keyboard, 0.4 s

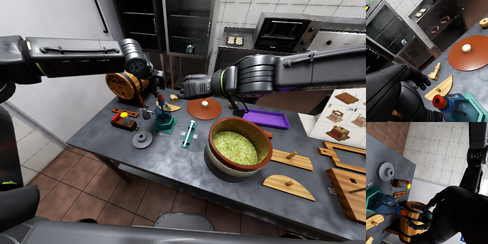R 20 240 337, -21 58 79, -97 0 -25, 36, tips 13 6 105, 13 73 106, 5 37 62, -8 33 55, -18 33 50. L -105 317 459, 0 100 0, -28 0 -96, 50, tips 12 -8 105, 20 -70 106, 5 -70 106, -8 -33 55, -18 -33 50. Base. Head 3 49. Camera 547, 0 75 66, 100 0 0

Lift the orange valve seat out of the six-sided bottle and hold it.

R> x1 L> f10 s1 x9 thumb 0 -4 0 index 0 4 0 middle 0 6 0
